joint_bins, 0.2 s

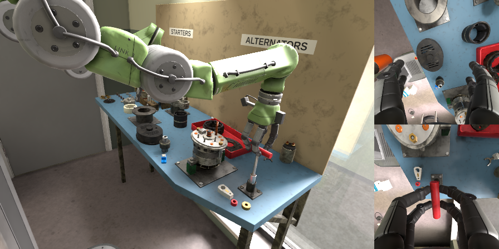R joints 9 10 43 45 139 123 128, 567 -272 166, -1 3 -100, 100 0 -1, 11, tips 18 -16 145, 18 10 145, -18 11 146, -18 -15 145. L joints 4 -8 44 76 121 146 -83, 480 225 194, 0 0 -100, 94 -34 0, 126, tips 18 73 147, 18 -74 147, -18 -74 147, -18 74 147. Torso joints 842. Base. Camera 64 -592 500, 54 73 -43, 82 -58 4

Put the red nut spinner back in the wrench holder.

128 130 122 128 132 122 131 0 128 128 128 128 128 128 128 128 128 128 128 128 128 128 128 128 128 128 128 255 128 128 128 128 128 128 128 128 128 128 128 128 128 128 128 128
